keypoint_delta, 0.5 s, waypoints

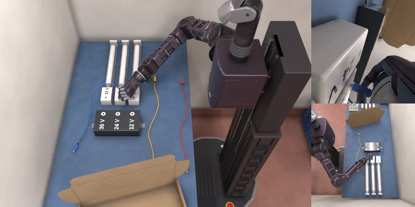R -192 1152 878, -90 43 -1, 0 -2 -100, 0, tips 14 30 89, 15 48 92, 5 38 53, -9 36 47, -18 35 43. Base. Camera 1211, -1 81 58, 100 1 0

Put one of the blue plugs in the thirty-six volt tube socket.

R500499500501501499501501499t501504498i501496498m500500500r500500499l501499501
